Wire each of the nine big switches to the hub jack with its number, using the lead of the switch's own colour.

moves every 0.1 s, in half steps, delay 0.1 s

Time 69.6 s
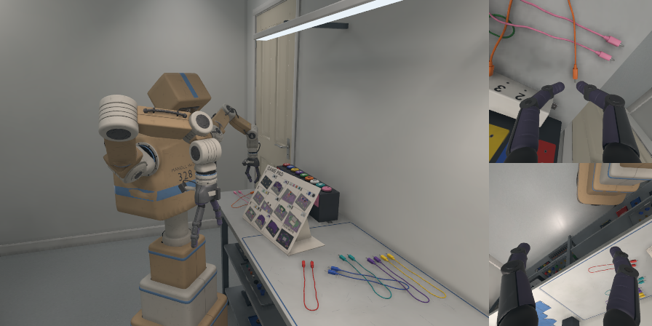C515 R469607464500600500540500592126t500426646i500574647e418524448 L508654728501600501424501565018t500517646i500483646e469549702

L492508506
L496500499
hold
hold
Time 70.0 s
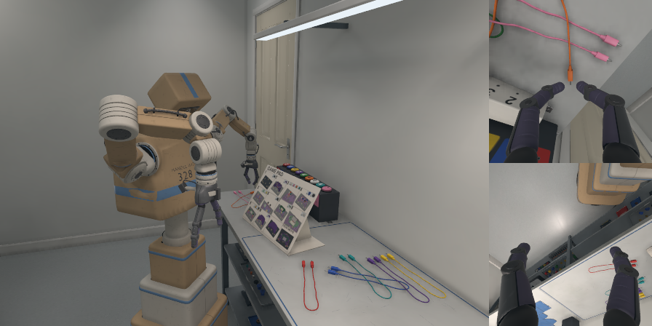C515 R469607464500600500540500592126t500426646i500574647e418524448 L507656729502600501424500566018t500517646i500483646e469551703

L500508500
L499522502500502500500
L501534503499502502500
L501540503499502502500
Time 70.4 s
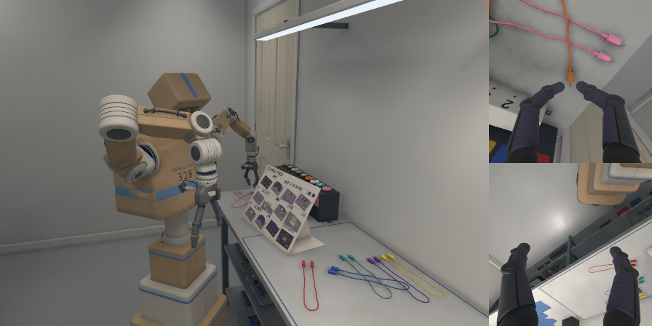C515 R469607464500600500540500592126t500426646i500574647e418524448 L507660729501600501425500566018t500517646i500483646e471553703

L502542501
L500538500500502500500
L498528499
L496516499500500500500
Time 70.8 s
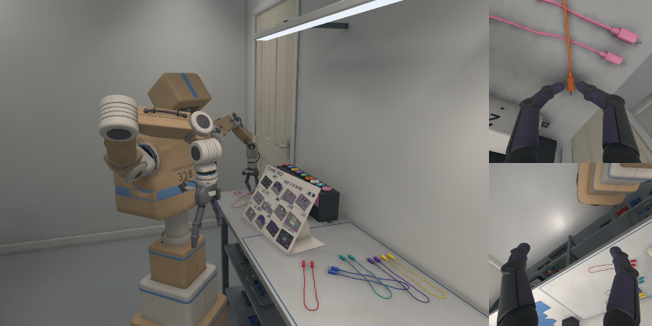C515 R469607464500600500540500592126t500426646i500574647e418524448 L508669730500600500426500567018t500517646i500483646e475559703

L496508499
L498504499
hold
hold
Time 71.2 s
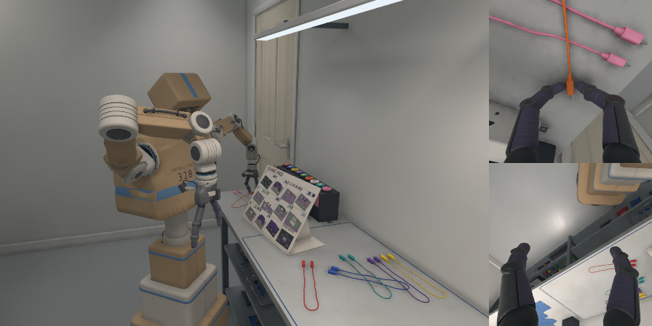C515 R468607464500600500540500592126t500426646i500574647e418524448 L508671730500600500426500567018t500517646i500483646e477561703

hold
Lt500495499i500508498
Lt500482492i500526488
Lt500469482i500543471
Lt500465476i500546461
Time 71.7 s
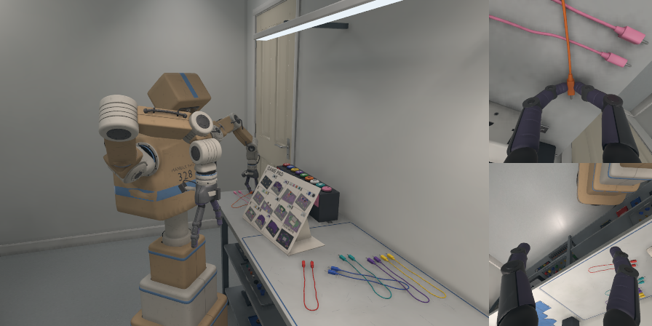C515 R469607464500600500540500592126t500426646i500574647e418524448 L508672730500600500426500567005t500512644i500490644e477561702

Li500545463
Li500545463
hold
hold
L497480497
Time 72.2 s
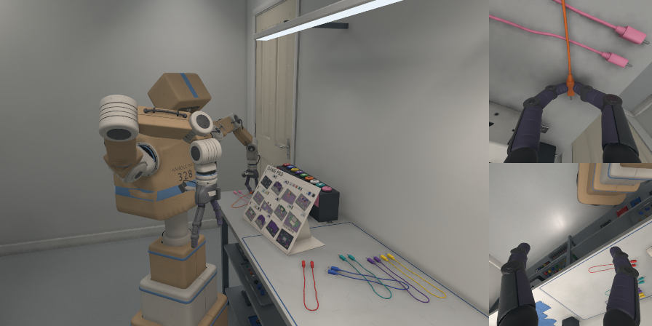C515 R469607464500600500540500592126t500426646i500574647e418524448 L508672730500600500426500567004t500511643i500490643e477561702

L497460495498500499500
L504436487496500499500
L515418478493500496500
L532408464487506494500
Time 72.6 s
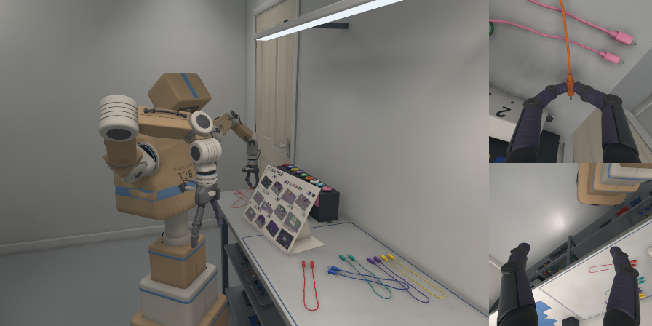C515 R469607464500600500540500592126t500426646i500574647e418524448 L509662728501600498426502567004t500511643i500490643e474556703

L550406455482512492500
L560414450480518491500
L566418445479522493500
L567422441481526494500
